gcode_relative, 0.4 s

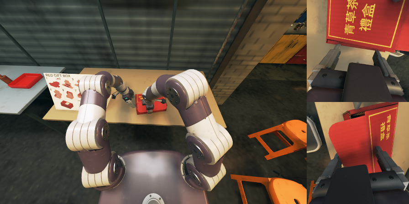R 456 31 126, 36 5 -93, 92 12 37, 92. L 525 157 90, 5 -33 -94, -99 -14 -1, 90. Base. Head 0 51. Camera 15 0 723, 62 0 -78, 0 -100 0

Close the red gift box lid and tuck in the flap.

T1 G91 G1 X5.9 Y-0.3 Z-8.4 A0.7 B-8.5 C-0.1 S91.6
T2 G91 G1 X0.0 Y0.0 Z0.0 A0.0 B0.0 C0.0 S90.0
